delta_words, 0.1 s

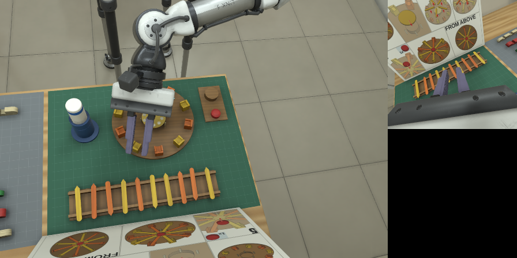R -41 563 222, -8 62 -78, -99 -1 10, 19. Camera 694, 11 90 43, 99 -12 0

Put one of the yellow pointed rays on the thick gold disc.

R right 43 down 32 near 27 ccw 12
